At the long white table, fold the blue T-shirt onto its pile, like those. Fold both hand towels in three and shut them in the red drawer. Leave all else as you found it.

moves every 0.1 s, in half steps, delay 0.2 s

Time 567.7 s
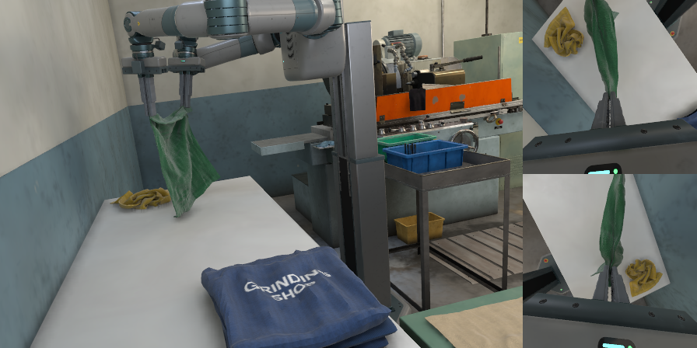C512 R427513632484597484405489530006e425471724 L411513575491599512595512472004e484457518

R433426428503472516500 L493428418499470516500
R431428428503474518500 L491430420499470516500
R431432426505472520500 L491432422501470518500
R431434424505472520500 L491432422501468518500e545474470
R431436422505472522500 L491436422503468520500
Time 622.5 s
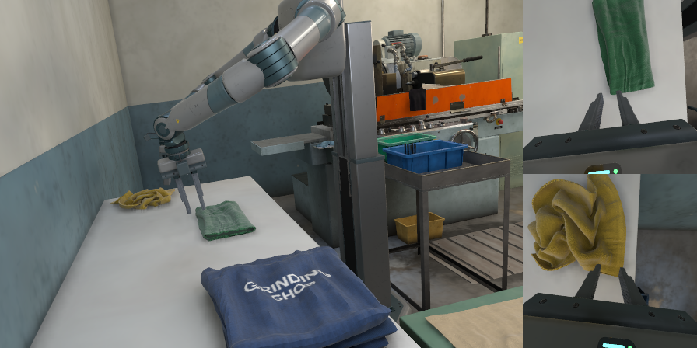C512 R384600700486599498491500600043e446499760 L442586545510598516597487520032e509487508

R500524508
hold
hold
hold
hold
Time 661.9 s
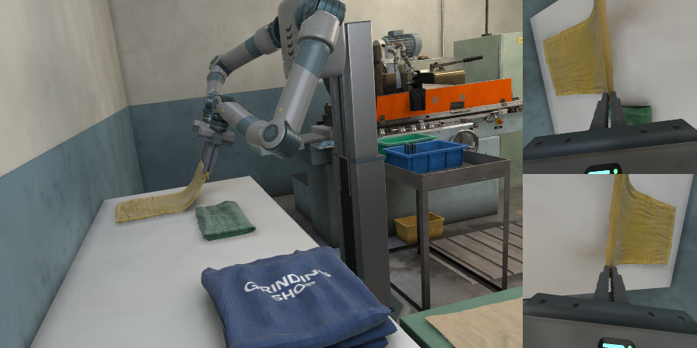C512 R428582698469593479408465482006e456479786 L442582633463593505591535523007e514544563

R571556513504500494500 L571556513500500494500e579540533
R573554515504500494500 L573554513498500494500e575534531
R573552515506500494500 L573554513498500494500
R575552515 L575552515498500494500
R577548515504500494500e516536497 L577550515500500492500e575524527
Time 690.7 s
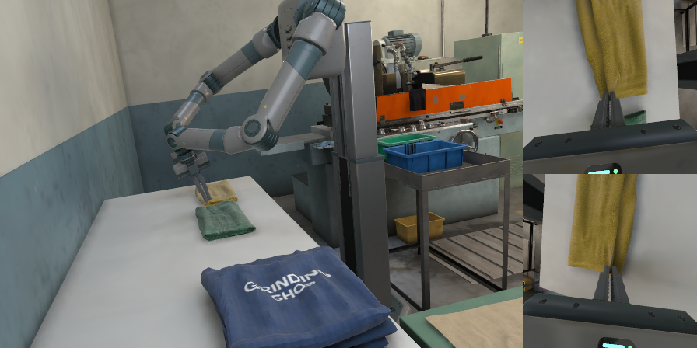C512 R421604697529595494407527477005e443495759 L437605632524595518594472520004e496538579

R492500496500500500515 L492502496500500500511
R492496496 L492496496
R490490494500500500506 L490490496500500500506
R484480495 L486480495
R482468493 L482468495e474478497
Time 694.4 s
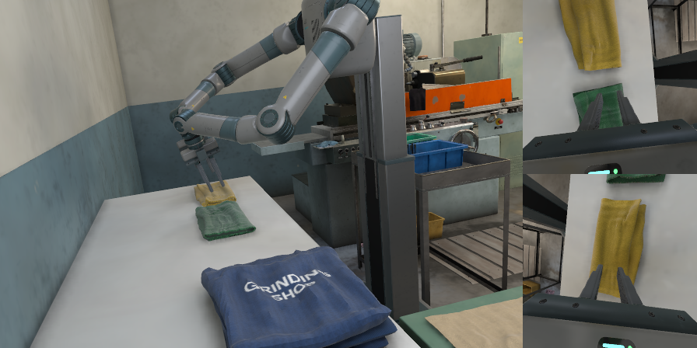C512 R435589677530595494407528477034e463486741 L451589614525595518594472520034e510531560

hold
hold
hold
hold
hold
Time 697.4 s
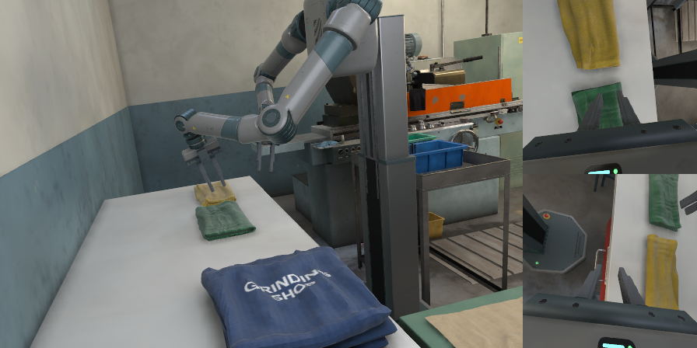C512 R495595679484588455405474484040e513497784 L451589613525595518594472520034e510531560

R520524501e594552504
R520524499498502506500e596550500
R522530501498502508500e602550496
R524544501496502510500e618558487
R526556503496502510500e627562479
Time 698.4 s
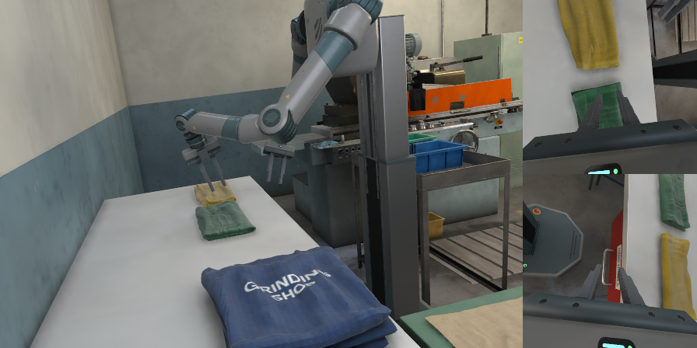C512 R503610680475584452407464487040e554517781 L452589613525595518594472520034e510531560

hold
hold
hold
hold
R502506502500500504497
R500516506498498508496e528508493
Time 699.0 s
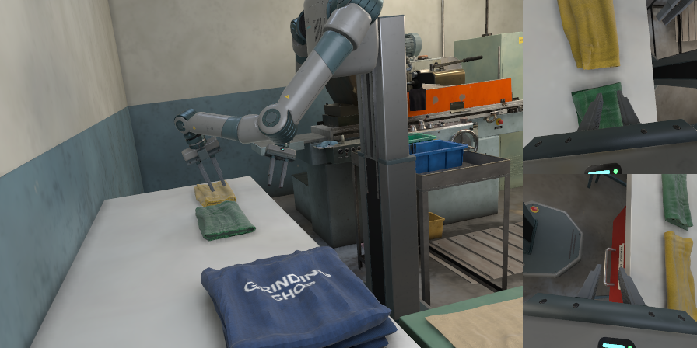C512 R504612680474584452408464487040e555518781 L452589613525595518594472520034e510531560

R500528512496496512500e546512488
R501536514497494516500e555516482
R500544512495494520500e557522476
R500550510495494522496e555526472
R500552506495492524500e549528468
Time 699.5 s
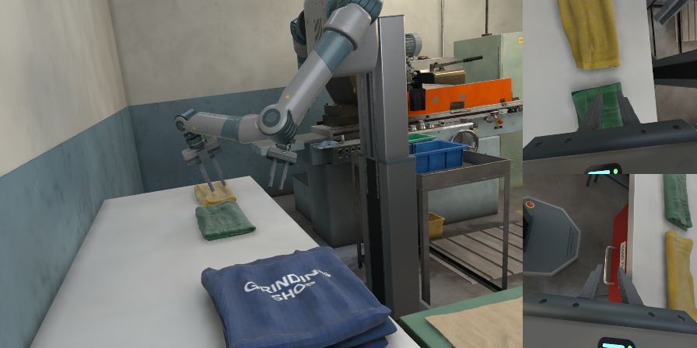C512 R503616682470581450411458485036e563520778 L452589613525595518594472520034e510531560

R498552502497492524500e541530466
R498552496497494524500e535534463
R494552490497496522497e528538457
R487550480495498520500e522544449
R481546471497498518500e514548445
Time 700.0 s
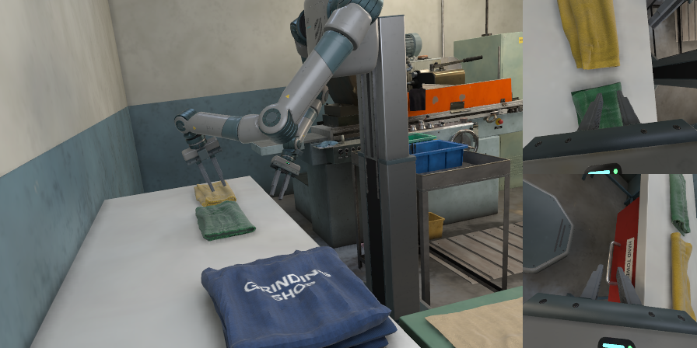C512 R503627683460573445420443483029e572526771 L452589613525595518594472520034e510531560

R479540469497500516500e508546448
R483532471498500512500e504538456
R489518480
R496508488
hold
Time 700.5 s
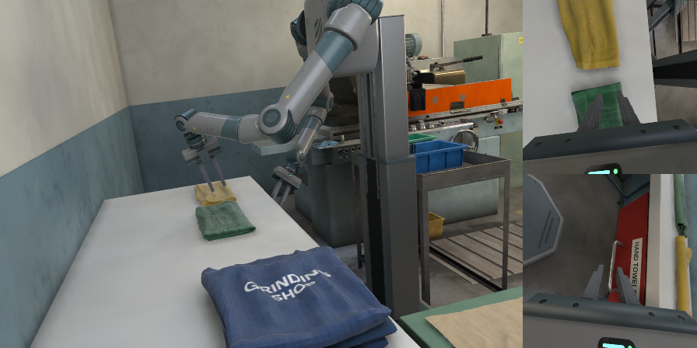C512 R499636678452567443427434484029e574534763 L452589613525595518594472520034e510531560

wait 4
R502498500
hold
hold
R498496494
R495494486
R491494480
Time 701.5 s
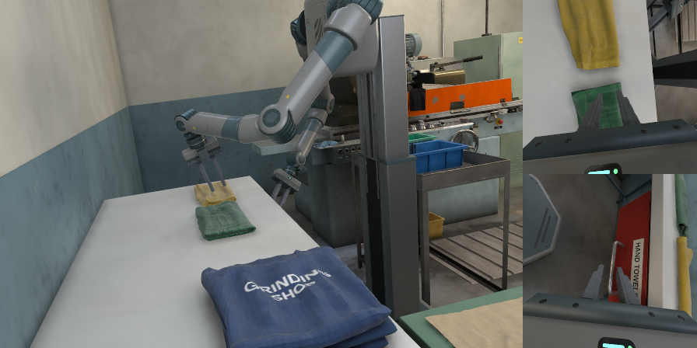C512 R498637677452566443427433484029e574535761 L452589613525595518594472520034e510531560

R491498480500500500494
R489506482
R489512486
R494510490
hold
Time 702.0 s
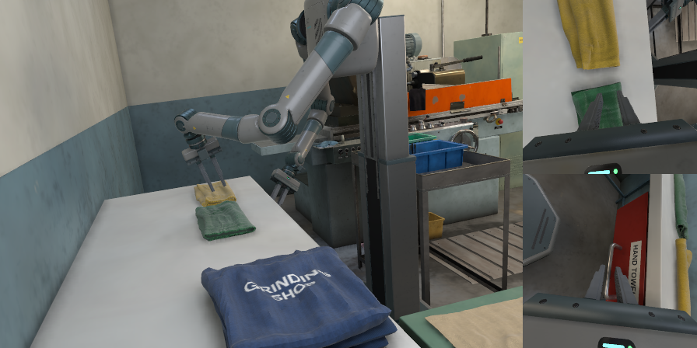C512 R496637674452566443427433484023e573537759 L452589613525595518594472520034e510531560

hold
R502500498500500502476
hold
hold
R498496498500500500500
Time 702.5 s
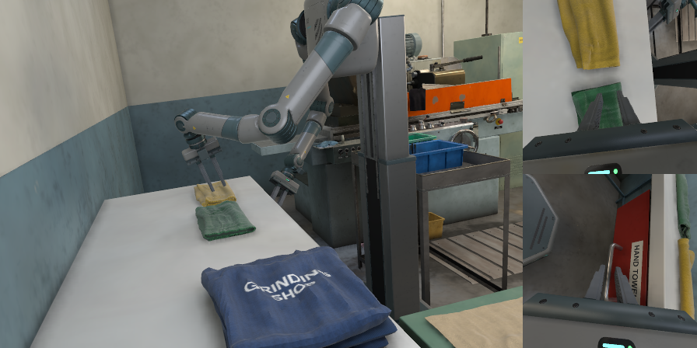C512 R496639673452566443428433484011e572538758 L452589613525595518594472520034e510531560

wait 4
R500496498
R504496500
R510496500
R516496501
R528496505
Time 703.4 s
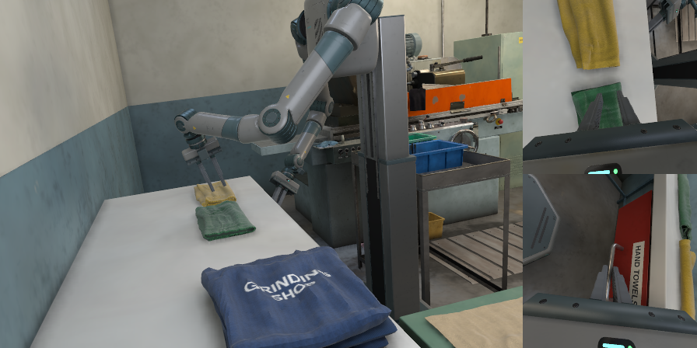C512 R496639673452566443428433483012e572538758 L452589613525595518594472520034e510531560

R538496507
R552496510
R562496512
R569496513
R573496513
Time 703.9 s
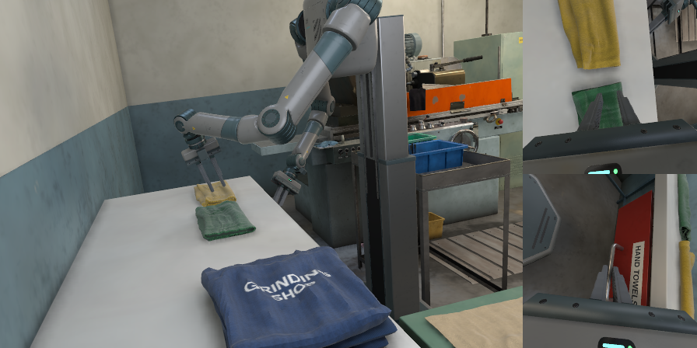C512 R500639674452566443428432483012e577536758 L451589613525595518594472520034e510531560

R573496515
R577496515
R581496517
R583496517
R585496517
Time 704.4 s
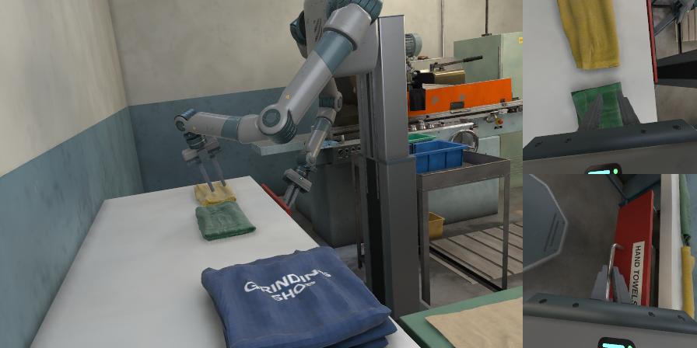C512 R513639677451566443428432483012e587533759 L451589613525595518594472520034e510531560

R583496517
R583496517
R581496517
R577496515
R573496515
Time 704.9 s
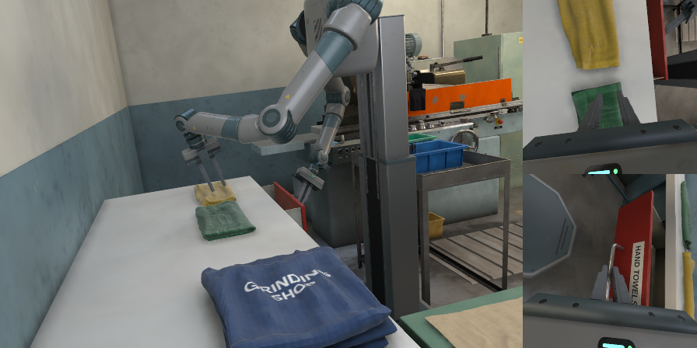C512 R527639680451566443428432483012e596528760 L452589613525595518594472520034e510531560

R567496513
R562496512
R554496510
R546496508
R536496507
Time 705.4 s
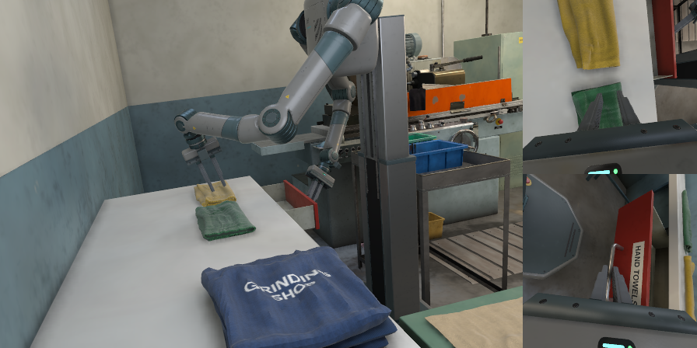C512 R539639683451566443428432483012e602524760 L452589613525595518594472520034e510531560

hold
hold
hold
hold
R514496501
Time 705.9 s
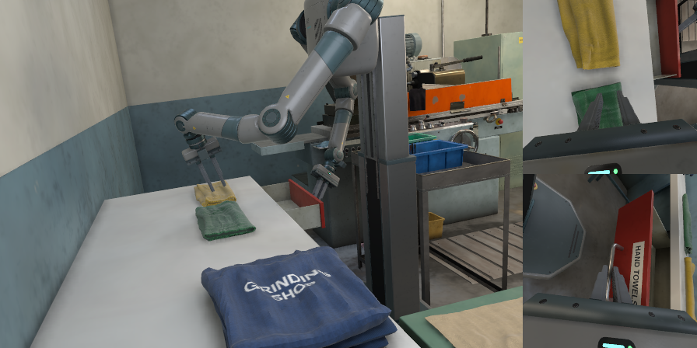C512 R543639684451566443428432483012e603523760 L452589613525595518594472520034e510531560

R518496501
R522496503
R526496503
R528496503
R528496503e502492508
R528496503e500492508
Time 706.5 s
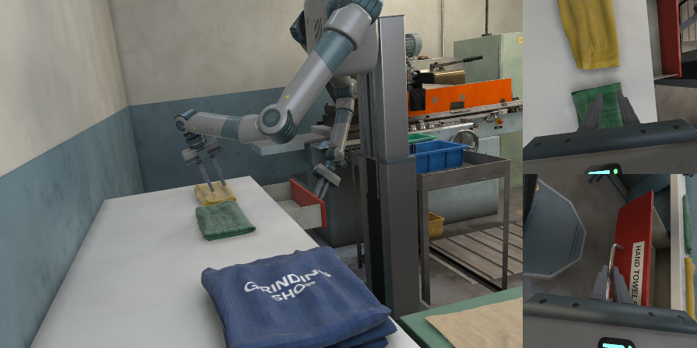C512 R545639684451566443428432483012e604523760 L451589613525595518594472520034e510531560

R528496503e498492508
R528496503e500492508
R528496503e500492508
R528496503e500492508
R528496503e500492508
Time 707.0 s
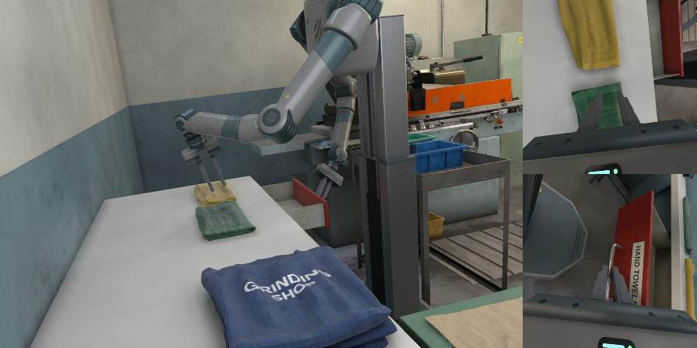C512 R548639685451566443428432483012e604522761 L452589613525595518594472520034e510531560

R528496503e498492508
R528496503e498492510
R528496503e498492510
R526496503e498494510
R526496503e498492508
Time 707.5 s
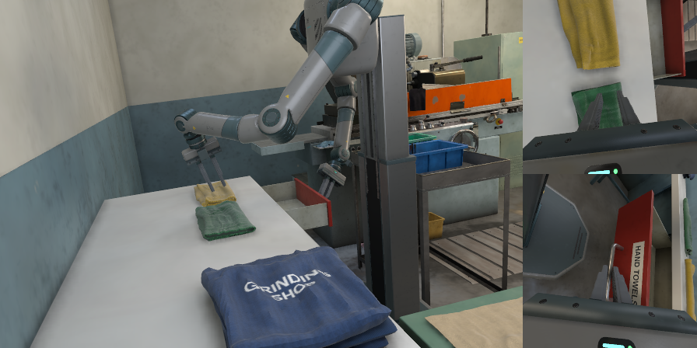C512 R551639686451566443428432483012e605521761 L452589613525595518594472520034e510531560

R526496503e498492508
R528496503e496492508
R528496503e496494510
R528496503e496494510
R528496503e496494510
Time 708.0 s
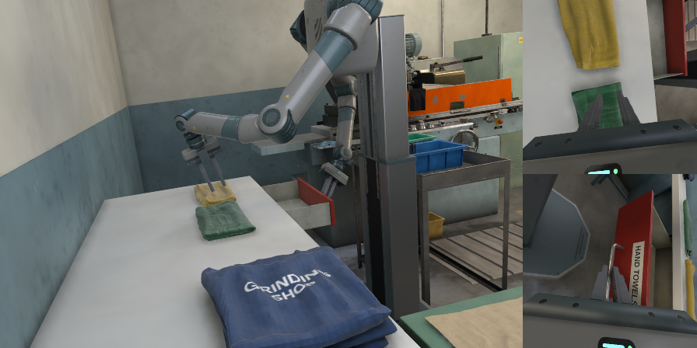C512 R554639686451566443428432483012e605520762 L452589613525595518594472520034e510530560

R528496503e496494508
R528496503e496494508
R528496503e496494508
R526496503e494494510
R526496503e494494510
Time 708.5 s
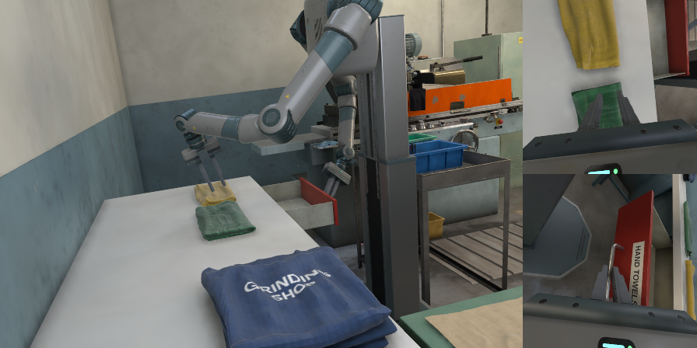C512 R557639687451566443428432483012e604519763 L452589613525595518594472520034e510531560

R528496503e494496510
R528496503e494496508
R528496503e494496508
R528496503e492496508
R528496503e492496508
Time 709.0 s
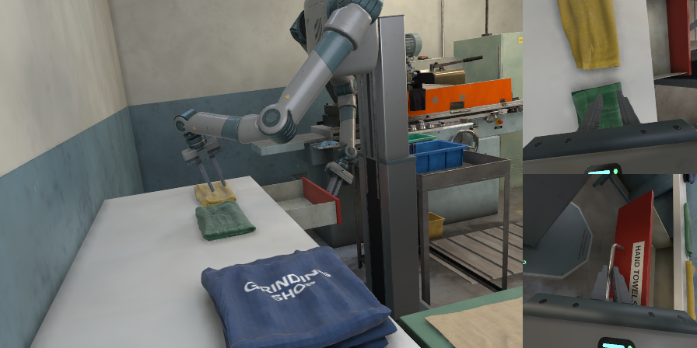C512 R560639688451566443428432483012e604519764 L452589613525595518594472520034e510531560

R528496503e494496508
R526496503e496496508
R526496503e498496506
R528496503e500496506
R528496503e500494504
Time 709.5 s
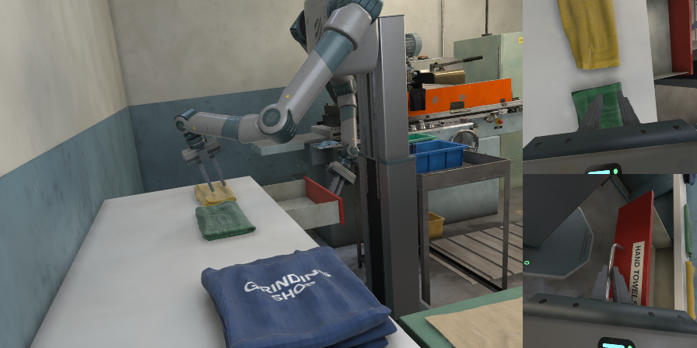C512 R563639688451566443428432483012e603519764 L452589613525595518594472520034e510531560

R528496503e500494504
R528496503e500494504
R528496503
R528496503
R528496503
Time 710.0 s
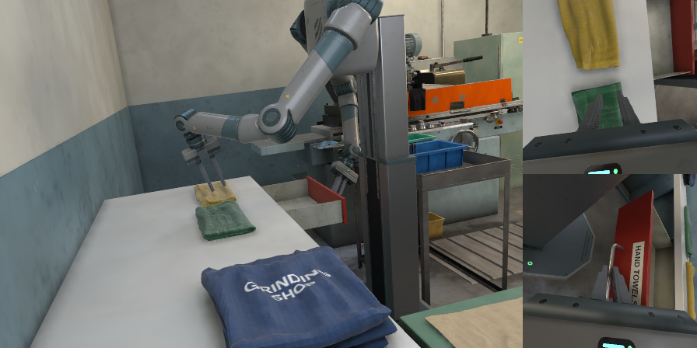C512 R566639689451566443428432483012e604518764 L452589613525595518594472520034e510530560

R528496503
R528496503e494498508
R530496503e492498508
R530496503e490498510
R528496503e492498506
